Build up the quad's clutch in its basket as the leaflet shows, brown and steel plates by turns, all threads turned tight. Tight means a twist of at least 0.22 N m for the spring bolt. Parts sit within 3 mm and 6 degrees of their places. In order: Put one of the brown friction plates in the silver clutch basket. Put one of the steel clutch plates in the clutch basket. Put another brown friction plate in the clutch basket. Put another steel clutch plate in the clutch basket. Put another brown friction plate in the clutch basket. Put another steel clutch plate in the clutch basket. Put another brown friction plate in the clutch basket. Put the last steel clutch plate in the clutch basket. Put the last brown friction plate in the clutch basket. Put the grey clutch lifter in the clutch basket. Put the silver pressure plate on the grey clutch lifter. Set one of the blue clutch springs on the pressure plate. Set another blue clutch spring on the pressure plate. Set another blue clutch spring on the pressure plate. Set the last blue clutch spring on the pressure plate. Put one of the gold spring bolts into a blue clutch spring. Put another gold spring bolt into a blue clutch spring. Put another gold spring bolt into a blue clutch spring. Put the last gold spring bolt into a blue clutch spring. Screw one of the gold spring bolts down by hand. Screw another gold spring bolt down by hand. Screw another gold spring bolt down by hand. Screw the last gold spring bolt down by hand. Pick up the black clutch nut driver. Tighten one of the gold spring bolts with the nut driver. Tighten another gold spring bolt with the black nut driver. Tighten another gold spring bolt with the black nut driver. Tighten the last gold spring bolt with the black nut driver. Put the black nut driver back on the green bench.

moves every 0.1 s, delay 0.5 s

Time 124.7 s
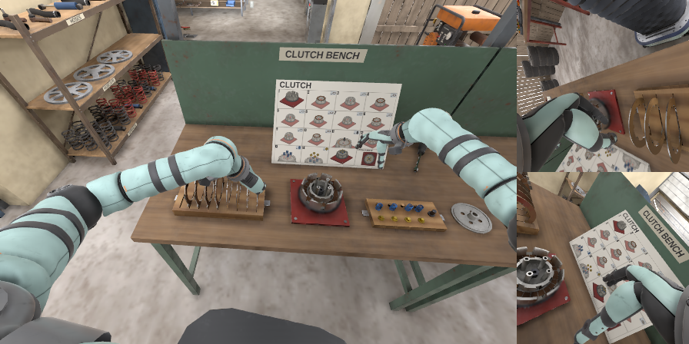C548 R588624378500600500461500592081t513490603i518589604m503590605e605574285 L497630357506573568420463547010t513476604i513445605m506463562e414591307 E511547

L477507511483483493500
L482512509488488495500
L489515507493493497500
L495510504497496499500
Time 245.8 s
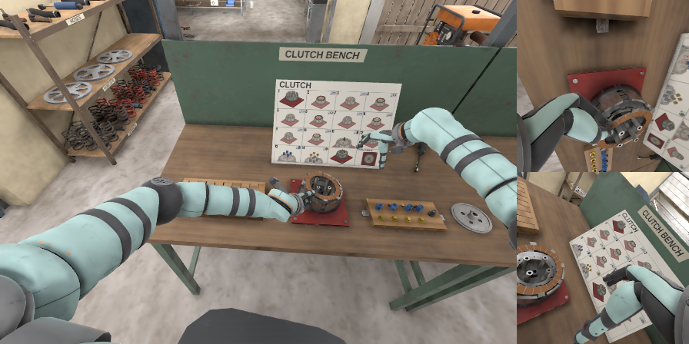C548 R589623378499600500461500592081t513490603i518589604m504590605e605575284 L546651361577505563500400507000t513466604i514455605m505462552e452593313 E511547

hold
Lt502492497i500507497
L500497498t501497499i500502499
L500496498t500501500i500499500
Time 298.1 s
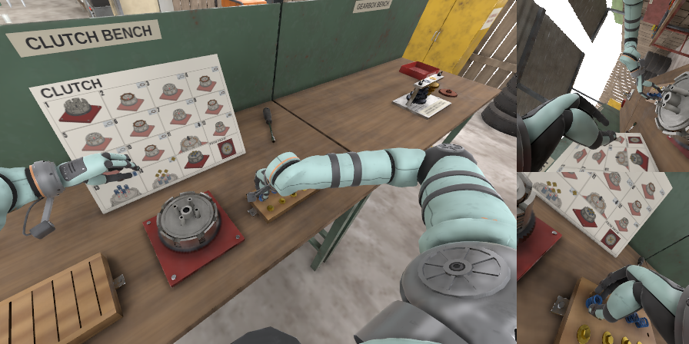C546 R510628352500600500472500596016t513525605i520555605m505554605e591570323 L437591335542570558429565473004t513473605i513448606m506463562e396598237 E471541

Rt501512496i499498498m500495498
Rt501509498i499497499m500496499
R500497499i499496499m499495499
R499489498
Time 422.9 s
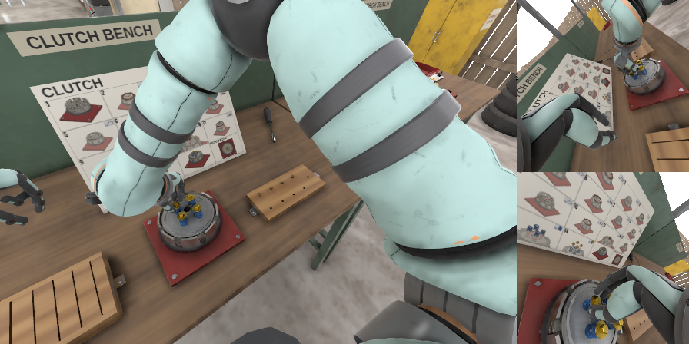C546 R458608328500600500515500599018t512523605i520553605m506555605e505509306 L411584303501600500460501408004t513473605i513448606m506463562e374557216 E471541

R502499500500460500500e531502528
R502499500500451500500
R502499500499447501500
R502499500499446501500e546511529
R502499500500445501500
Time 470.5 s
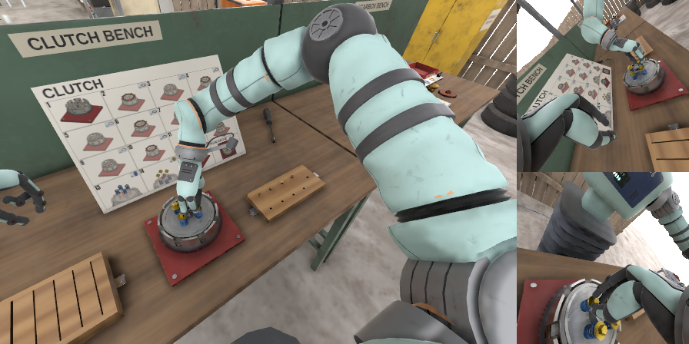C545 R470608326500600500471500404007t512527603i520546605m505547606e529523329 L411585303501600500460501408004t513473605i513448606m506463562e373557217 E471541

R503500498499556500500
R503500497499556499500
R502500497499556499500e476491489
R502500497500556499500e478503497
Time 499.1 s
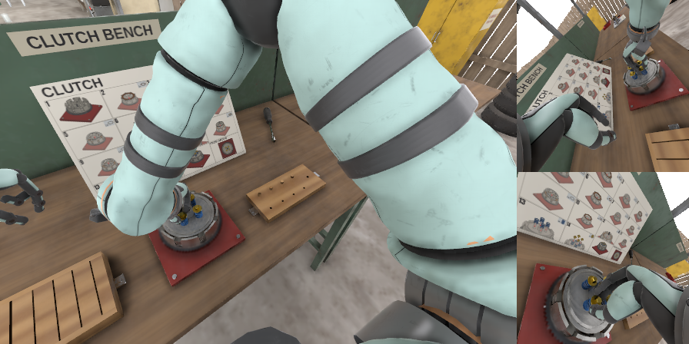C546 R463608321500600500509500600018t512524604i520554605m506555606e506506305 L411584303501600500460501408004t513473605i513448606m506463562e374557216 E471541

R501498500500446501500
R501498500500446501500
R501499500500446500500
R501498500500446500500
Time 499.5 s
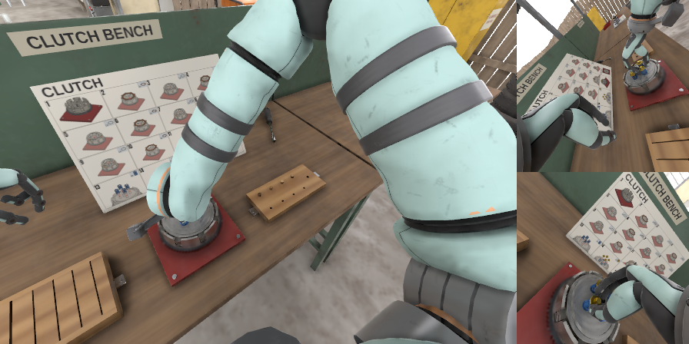C546 R463608320501600500444501583018t513524604i520555605m505555605e519507316 L411584303501600500460501408004t513473605i513448606m506463562e373557216 E471541

R501498500499445500500e483503497
R500498500499445500500t500504500i500496500m500496500
R501499500500446500500t500505500e484525509
R502499501500446500500i500495500m500496500
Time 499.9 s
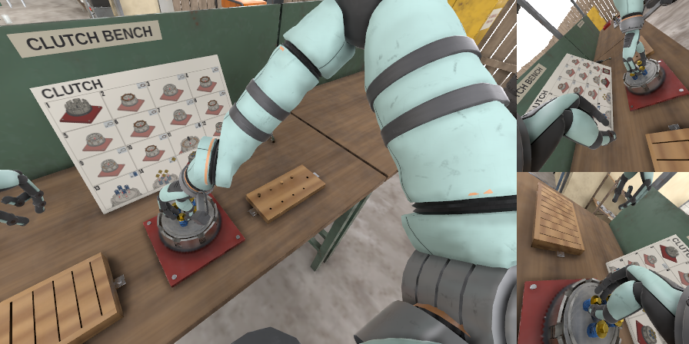C546 R463609320500600500401500515018t513524604i520554605m505554605e535510324 L410585303501600500460501408004t513473605i513448606m506463562e373557216 E471541

R502499501500446500500t500499500i500495500m500495500e479531507
R501500500500450499500i500495500m500499500
R501500500500460499500i500495500
R501500499500477500500t500499500i500494500m500500499
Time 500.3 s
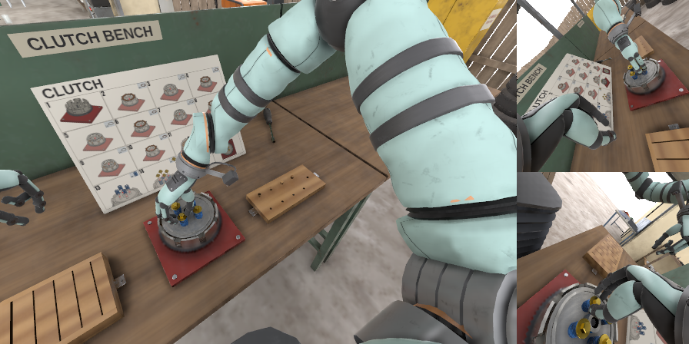C545 R463608320500600500423500436014t513525604i520553605m505552605e529511323 L410585303501600500460501408004t513473605i513448606m506463562e373557216 E471541

R501500500501503500500t500502500i499497500m500498499
R502500501501527500500t501510498i498496498m500495498
R502500501500543501500t501510497m500494498
R501500500500552501500t501510497i499496498
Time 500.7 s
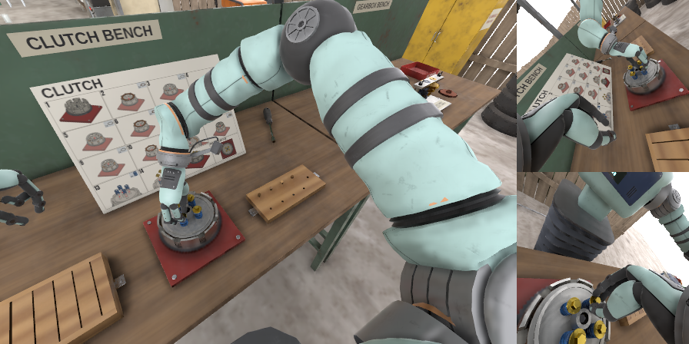C546 R464608320500600500490500400011t513526605i520548606m506551606e521522325 L411584303501600500460501408004t513473605i513448606m506463562e373557216 E471541

R500500500500555500500t501509497i499495498m499493497
R500500501500556500500t500510497m499492497
R500500501500556500500t500511496i498494497
R500500501500556500500t501512495m499491496
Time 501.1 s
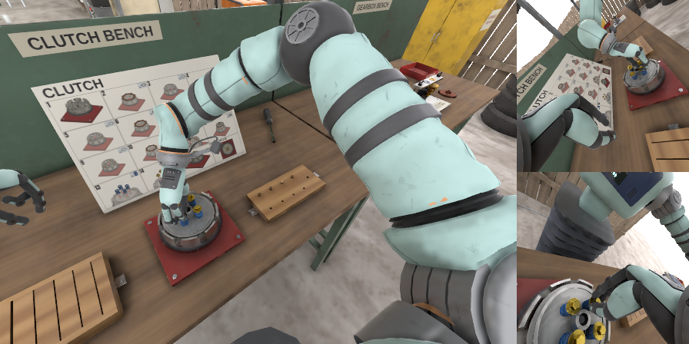C545 R464608321500600500476500403007t513528604i520545606m506551605e521523326 L411584303501600501460501408004t513473605i513448606m506463562e373557217 E471541

R501500501500556500500
R501499501500556500500t501514495i498493497m500491496e488489489
R502499501500555500500t501516495i498492497e480492488
R502499501500555500500e472495486
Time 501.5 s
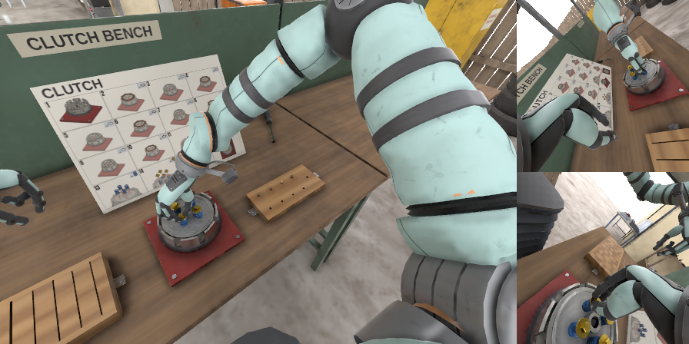C545 R463608320500600500413500452006t514529604i520545605m505551606e533515326 L410584303501600500460501408004t513473605i513448606m506463562e373557217 E471541

R502499500500555500500t501517494m499490496e472504491
R503500500500554499500e468506488
R503500500500554499500
R503500499500551500500t500515494m500491495
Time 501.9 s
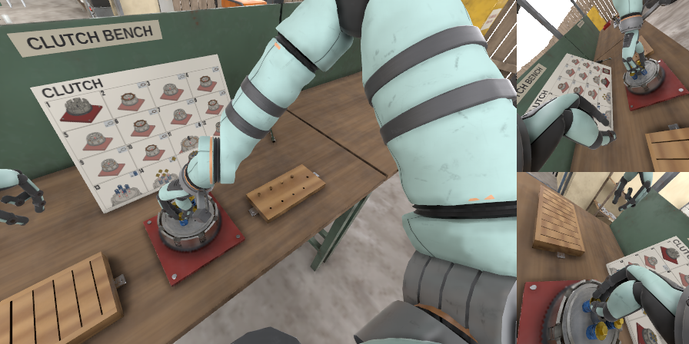C545 R463608321500600500406500534006t514529604i520545605m505550605e532507322 L410584303501600500460501408004t513473605i513448606m506463562e373557217 E471541

R502500499500541500500t500509497i499497498m500495497
R502500498500524500500t499500500i500505500m501501499
R502500499500498500500t499495500i500508500m500504499
R502499500500474500500t499494500i500508500
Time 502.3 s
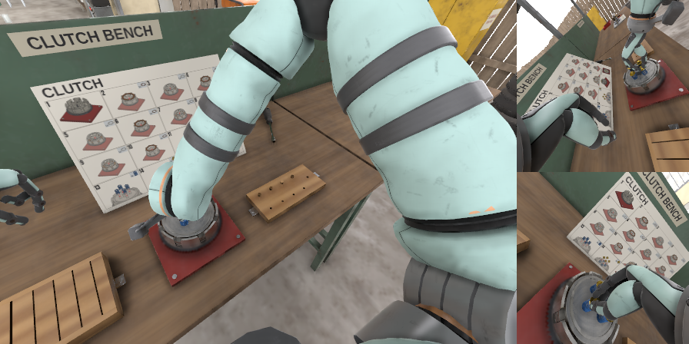C546 R463608321500600500461500592006t514529604i520546605m505550606e520507316 L411584303501600500460501408004t513473605i513448606m506463562e373557217 E471541

R502499500499457501500t499494501i500507501m500503500
R502499499499448501500i500502500m500501500
R502499499500446501500t499499500
R501499500500446501500t500501500
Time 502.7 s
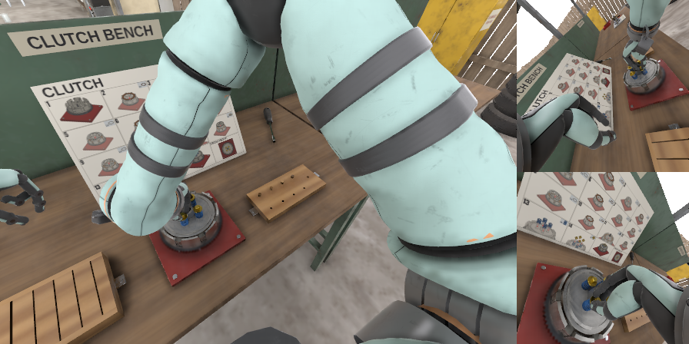C546 R464608321501600500508500600007t514530604i520548605m505552606e507506306 L411584303501600500460501408004t513473605i513448606m506463562e374557217 E471541

R501499500500445500500e537508518
R501499500500445500500
R501498499500445501500
R501498499499445501500
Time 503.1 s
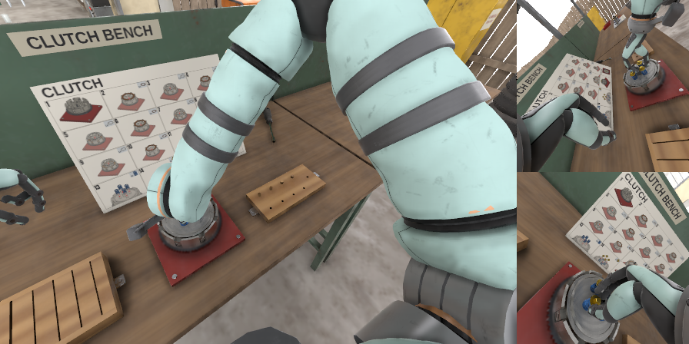C546 R464608320500600500445500583019t513523605i520555605m505554605e519507316 L411584303501600500460501408004t513473605i513448606m506463562e373557216 E471541

R501498500499445500500e481501495
R500498500500445500500t500505500i500496500m500496500
R501499500500445500500t500501500e484523508
R502498500500445500500i500496500m500496500e486531512
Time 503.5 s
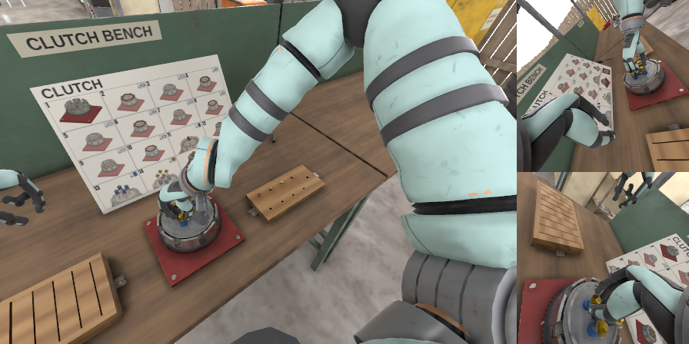C546 R463609320501600501401501516017t513524605i520554605m505554605e535510324 L410585303501600500460501408004t513473605i513448606m506463562e373557216 E471541

R503499501500446499500i500495500m500496500e480532508
R502500500500450499500i500495500m500496500
R501499500500459499500i500495500m500499500
R501499500500476500500i500494500
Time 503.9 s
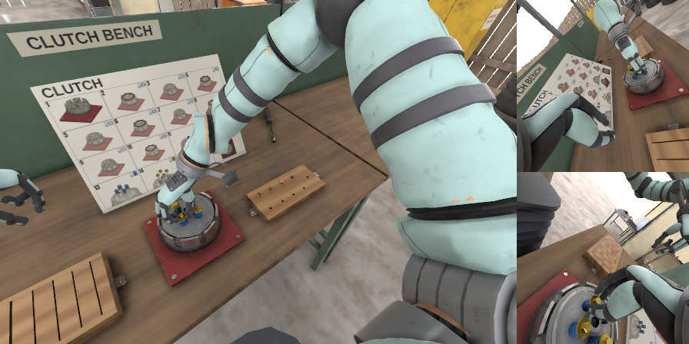C546 R463608320499600500423500437015t513525605i520553605m505553605e529511323 L410584303501600500460501408004t513473605i513448606m506463562e373557216 E471541

R502500500500503500500i500494500
R502500501500527500500t500508498i499496498m500495498
R502500501500543500500t501510498i499497498m500494498
R502500501501552500500t501510497i498497497e528483504
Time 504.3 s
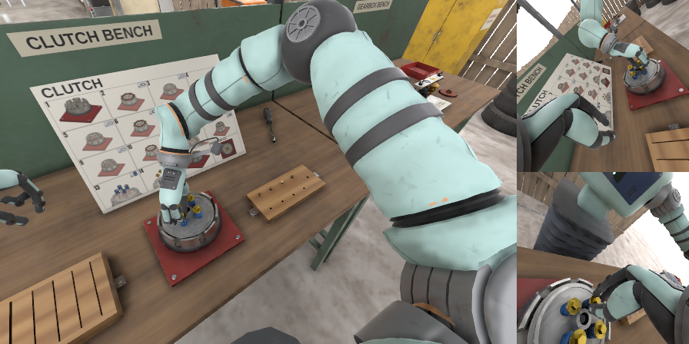C546 R464608320500600500490500401011t513525605i520548606m505550606e521522325 L411584303501600500460501408004t513473605i513448606m506463562e373557216 E471541

R501500501500555500500t501510497i498496498m500493497
R501500500500555501500t501510497i498494498m500492497
R501500500500555501500t501511497
R501499500500556500500t501512496m499492496
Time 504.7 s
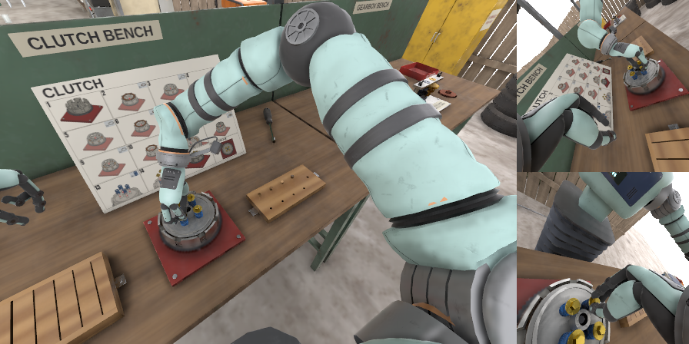C545 R464608320500600500476500403007t513528604i520545606m505550606e521523326 L411584303501600500460501408004t513473605i513448606m506463562e373557217 E471541

R501499500500556500500t502514495i498493497
R502500500500555500500m499491495e490491491
R502500500499555500500t502517494i498491497m500489495
R502499500499556500500
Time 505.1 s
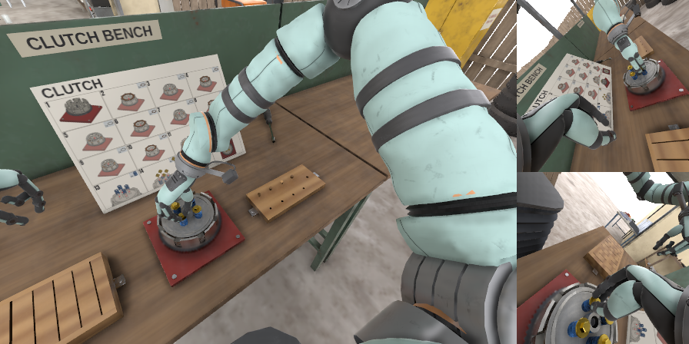C545 R463608320500600500413500452006t512529604i520546605m506550606e533514326 L410584303501600500460501408004t513473605i513448606m506463562e373557216 E471541

R502499500500556500500t503518493i498490496m499488494e469502489
R502500500500555499500
R502500499500555499500
R503500499500551499500t501511496i499495498m500493497
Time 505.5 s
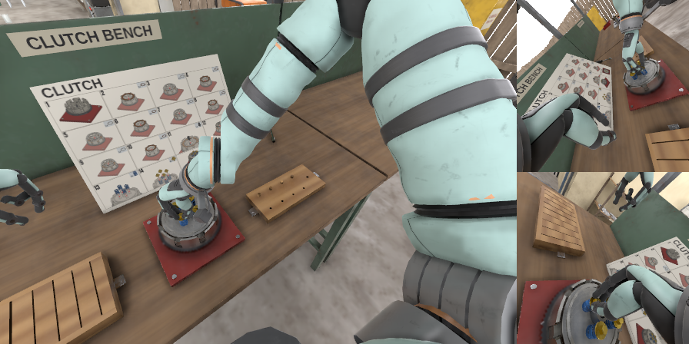C546 R463608321500600500405500533006t512529604i520546605m505550606e532507322 L410584303501600500460501408004t513473605i513448606m506463562e373557216 E471541

R503500498500542500500t500502500i500499500m501499500
R502500498500529500500t500499500i500501500m501501500
R502500499500514500500t500498500i499501500m501502500
R502500499500505500500t500497500i500502500m500502500
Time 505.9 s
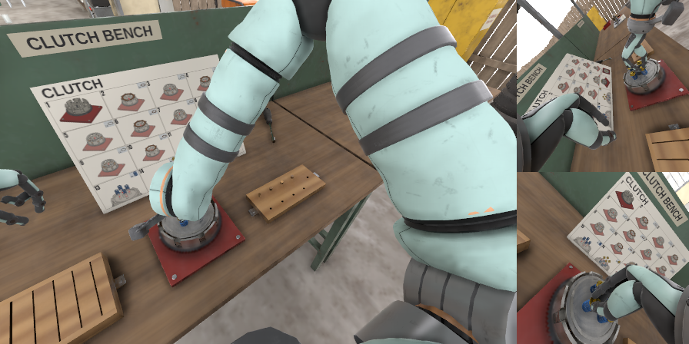C546 R463608321500600500461500592005t512529604i520545605m504549606e519507316 L410585303501600500460501408004t513473605i513448606m506463562e373557216 E471541

Rt500497500i500503500m500503500
Rt500496500i500508499m500505499
R503500500500497500500t500498500i500510499
R503499500500486500500t501499500i500510499m500502499
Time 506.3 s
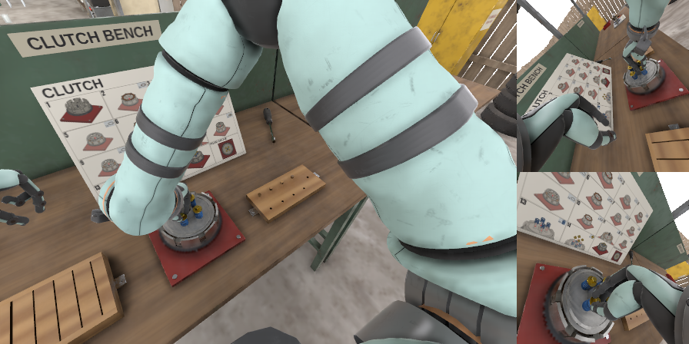C545 R463608321500600500513500599007t512529604i520546606m505551607e506506305 L411585303501600500460501408004t513473605i513448606m506463562e373557217 E471541

R502498500500474500500i500504500m500499500
R502499500500460500500i500499501
R502499499500450500500e547515544
R502499499500447501500
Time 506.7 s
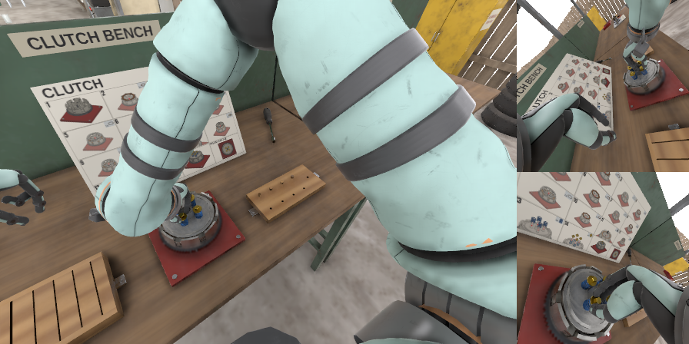C545 R463609321500600500514500599015t512525604i520550605m505555606e505506304 L411585303501600500460501408004t513473605i513448606m506463562e373557217 E471541

R502499501499446501500
R502499500500446500500i500499500
R501498500500446501500e526502508
R500498500499446501500
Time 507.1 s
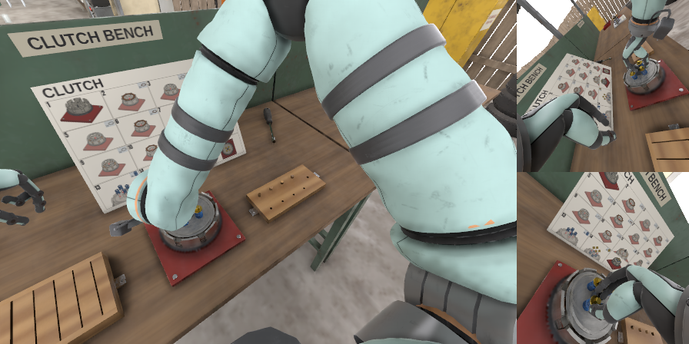C545 R464609321501600500466500594018t513525604i520556605m505555606e513506311 L411584303501600501460501408004t513473605i513448606m506463562e374557217 E471541

R500498499499445501500
R500498499500445500500e477494490
R501498500500446500500t500502501i500496500m500496500
R502499500499446500500t500499501i500494500m500494500e484521507
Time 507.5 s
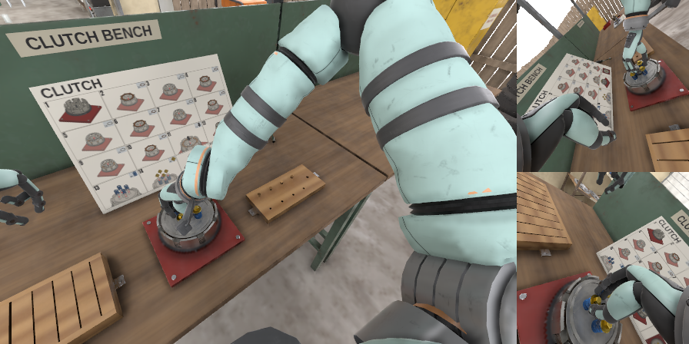C546 R463609320501600500408501539017t513525604i520554606m505554605e534512325 L410584303501600500460501408004t513473605i513448606m506463562e373557216 E471541

R501499501500446500500t500499500i500494500e487530512
R502499502501446499500i500494500m500494500
R502499501500448499500t500502499m500499499
R501500500500458499500t500510498i499496498m500495497
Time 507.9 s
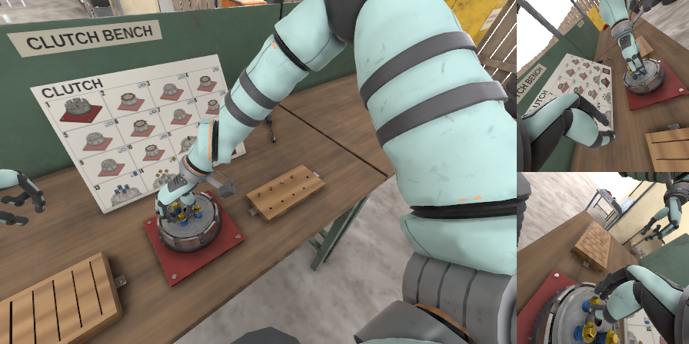C546 R463608320500600501409500457017t513525604i520554606m505554606e531509322 L410584303501600500460501408004t513473605i513448606m506463562e373557216 E471541

R501500500500473500500t500511498i499496498m500494497
R501500500500498500500e502510505
R501500500500522500500e520502510
R502500500501540501500t501508497i499495498m500493497
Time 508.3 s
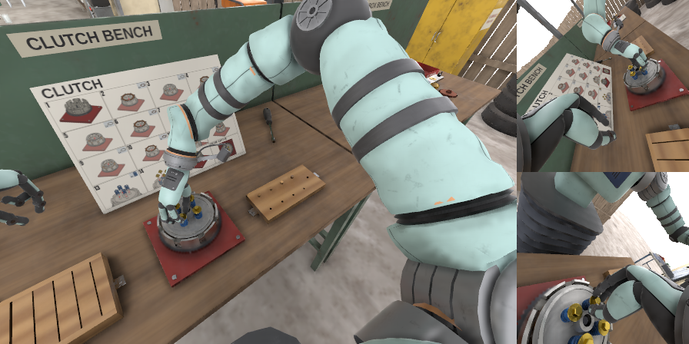C546 R464608320500600500470500404013t513524605i521548606m505550607e524519325 L410585303501600500460501408004t513473605i513448606m506463562e373557216 E471541

R501500500501550501500t502509497i498495498m500492497
R501500500500554500500t502510497i498494498m499491496
R501500500499556500500t502512497
R501500500499556500500
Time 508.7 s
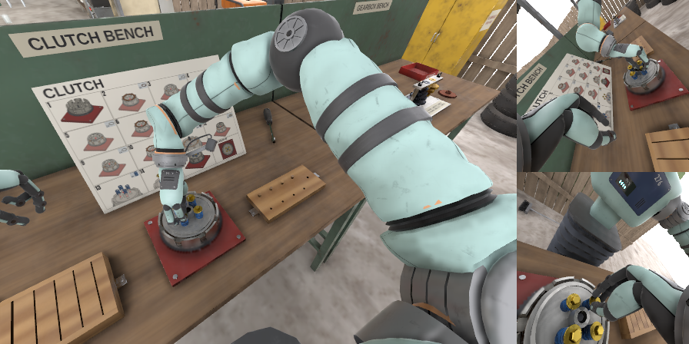C545 R464609321501600500493500400007t513529604i520547605m505550606e518524325 L411585303501600501460501408004t513473605i513448606m506463562e374557217 E471541

R501499500500556500500t502514495i498493497m500491496
R501499500500556500500t502515494i498492497
R501500500500555500500t502517494i498491497m500489495e487487488
R502500499500555500500
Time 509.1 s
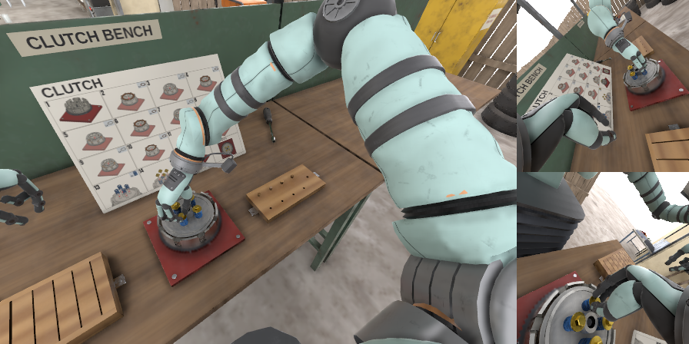C546 R463608320500600500427501431007t513529604i520546605m505549606e531518327 L410584303501600500460501408004t513473605i513448606m506463562e373557216 E471541

R502499499500556500500t503519493m499489494
R502500500500556500500e473504492
R503500500500555499500e471509492
R504500501500555499500
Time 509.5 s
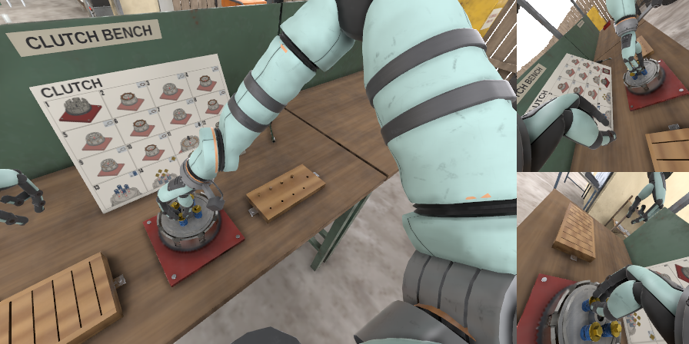C546 R463608321500600500400500508006t512529604i520546605m505549606e533508322 L410584303501600500460501408004t513473605i513448606m506463562e373557216 E471541

R504500500500553500500
R504500499500544500500
R504500499500532499500t507518493
R504500499500517499500
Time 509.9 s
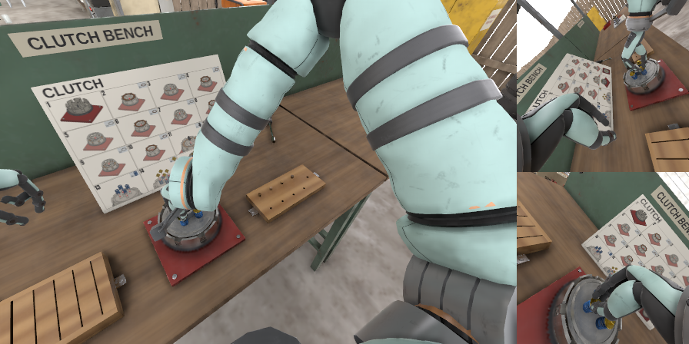C545 R463608321499600500439500579005t511530604i520544605m505550606e524507318 L411584303501600500460501408004t513473605i513448606m506463562e374557217 E471541

R503500499500506500500t509518493i498492496
hold
hold
Rt503512496i498494498m500491496
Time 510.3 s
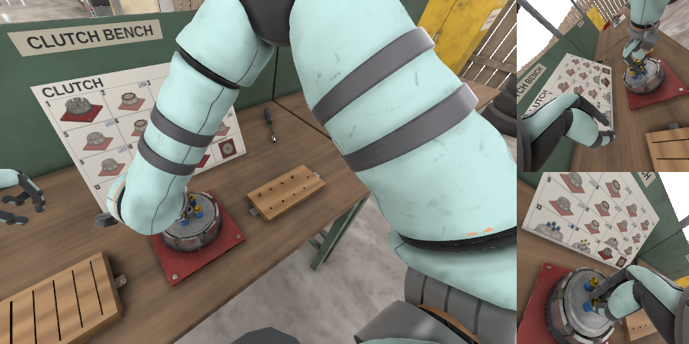C546 R463608321500600500506500600005t508530604i520545605m504551606e509506308 L411584303501600500460501408004t513473605i513448606m506463562e374557217 E471541

Rt500504499i499498499m500497499
Rt499499500i500501500m500501500
Rt499498500m500502500
Rt499498500i500502500m500502500
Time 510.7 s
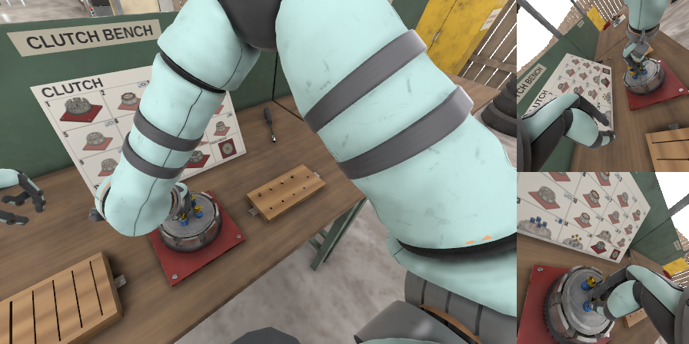C546 R463608321500600500515500599005t513530604i520545605m504550606e506506305 L411584303501600500460501408004t513473605i513448606m506463562e374557216 E471541

Rt499497500i500503500m500503500
Rt499495500i500505500m500505500
Rm500504500
Rt500497500i500504500m500502500
Rt500501500i500503500
R502498499500497500500i500501500
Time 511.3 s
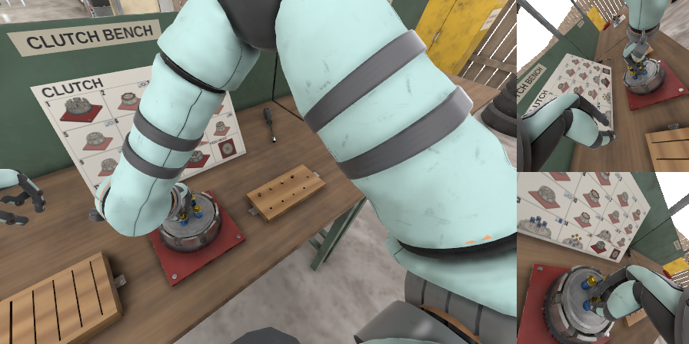C546 R463608321500600500516500599009t513528604i520547605m504552606e506506305 L411584303501600500460501408004t513473605i513448606m506463562e374557216 E471541

R502498499500486500500t500501500i500502500m500499500
R501498500500473500500
R501499500500460501500m501498499
R502499500499450501500
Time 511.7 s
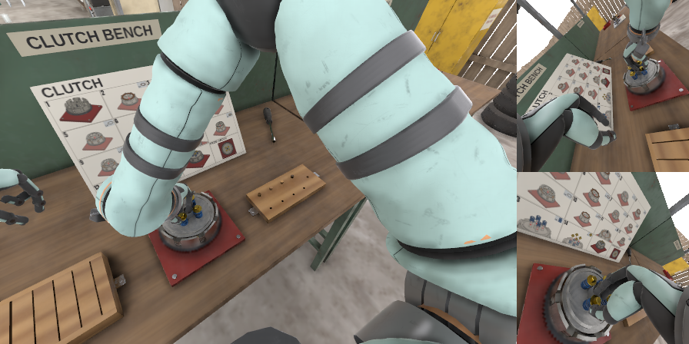C546 R464609321500600500516500599017t512524604i520552605m504556606e506507305 L411584303501600500460501408004t513473605i513448606m506463562e373557216 E471541

R503499500499446500500
R502499500500446500500e547513530
R501499499500446501500
R501499499500445501500e527503510
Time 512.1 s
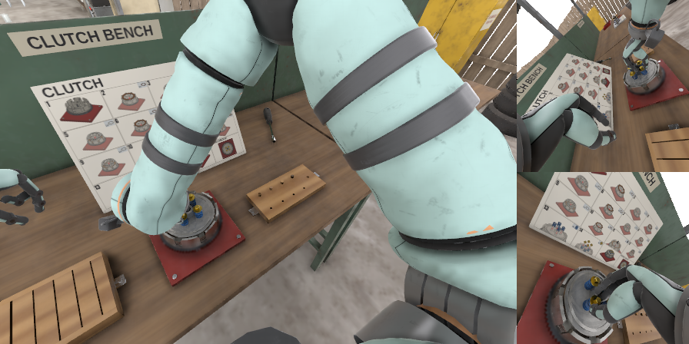C545 R464608321501600500486500599017t512525604i520554605m504556606e510506308 L411584303501600500460501408004t513473605i513448606m506463562e374557217 E471541

R501499500500445501500
R501498500499445500500
R501498500499446500500
R501498500500446500500t500498500i500498500m500497500
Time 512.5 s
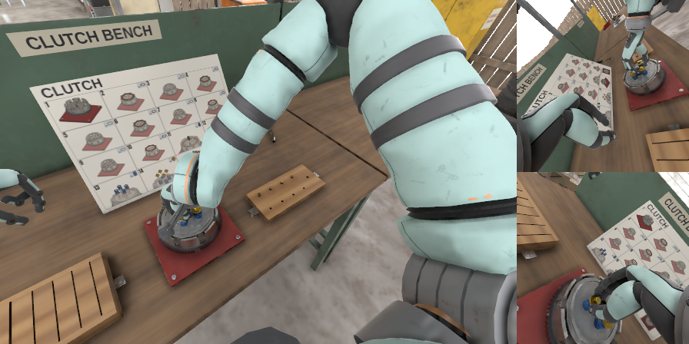C546 R463609320501600500418501558016t512525604i520554605m505554605e528510322 L410584303501600500460501408004t513473605i513448606m506463562e373557216 E471541

R501499500500446500500i500496500m500495500e484521507
R501499500500446500500e488533514
R502499501500446499500i500496500m500495500e484533510
R503499501500449499500i500496500m500495500
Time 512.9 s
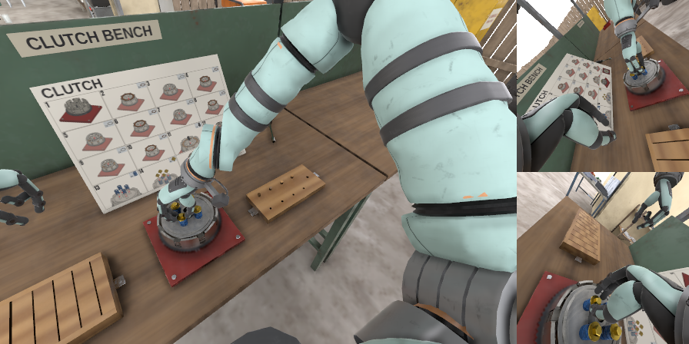C546 R463609320500600500403500477016t512525604i520554605m505554605e533509323 L410584303501600500460501408004t513473605i513448606m506463562e373557216 E471541

R502499499500458499500i500496500m500500499
R502500498500472499500i499495500m500500499
R503500500500498500500i499495500
R504500501500522500500t501501500i499500500m500499500
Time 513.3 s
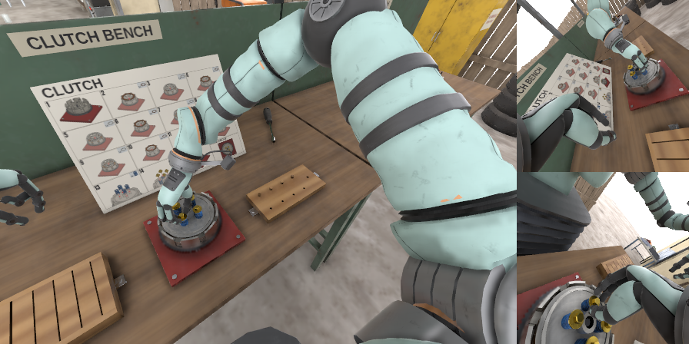C546 R463609320499600500452500412014t512523604i520551605m505550605e527517325 L411584303501600500460501408004t513473605i513448606m506463562e373557216 E471541

R504501501501540500500t501506499i499498499m500496499e524486505
R502501500501551500500t502512497i499495497m500493497
R501500500500555500500t502518494i498492496m499489495
R501500501499556500500
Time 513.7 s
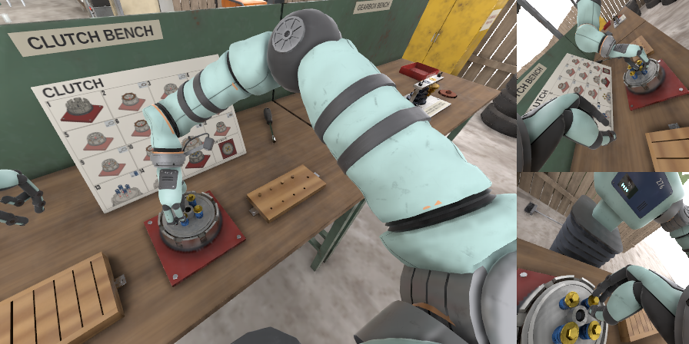C545 R464608320500600500502500400012t512523604i520547605m505550605e518525325 L411585303501600501460501408004t513473605i513448606m506463562e374557216 E471541

R501499501500556500500
R501499501500556500500i498492497
R501499500500556500500t504512496i499492497m500491496
R502499500500555500500t505514496
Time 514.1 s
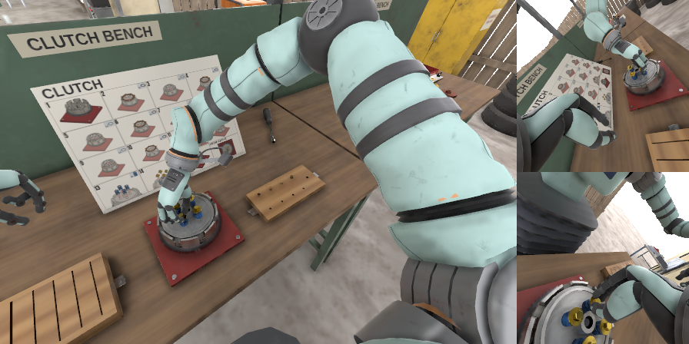C545 R463609320500600501443501418007t513528603i520546605m506550606e526519327 L410585303501600500460501408004t513473605i513448606m506463562e373557217 E471541

R502499500500555500500t504515495i498492497m500491495
R502499500500555500500t505515495i497491497m500489495e475496488
R502499499501554500500t506515495e474505493
R502499499500554499500
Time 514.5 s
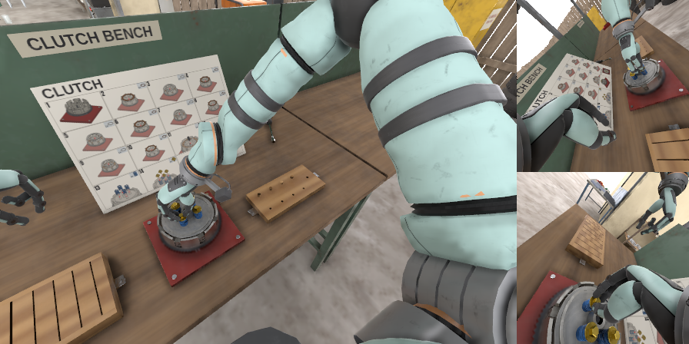C545 R463609321500600499401500488006t510529603i520546605m505549606e534511324 L410585303501600500460501408004t513473605i513448606m506463562e373557216 E471541

R502500498499554499500t509515494
R502500497500552499500t507514495
R502500497500544499500
R501500497500532500500
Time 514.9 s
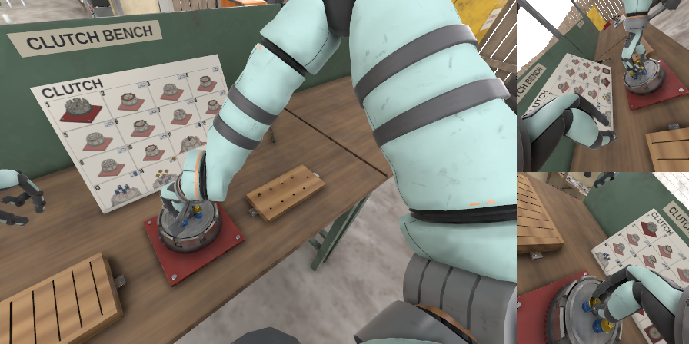C546 R463608321499600500425499566005t508529603i520545605m506549606e527506319 L410585303501600500460501408004t513473605i513448606m506463562e373557216 E471541

R501500497500517500500
hold
hold
hold
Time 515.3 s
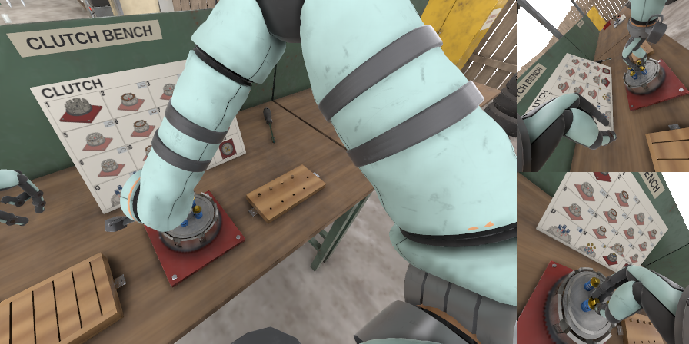C546 R464608321500600500494500600002t505532602i520545605m507549606e511506310 L411585303501600500460501408004t513473605i513448606m506463562e373557216 E471541

Rt508503500i498492497
Rt507498502i499497498m498494496
Rt506490505i500504500m499501498
Rt506485505i501509500m500505499
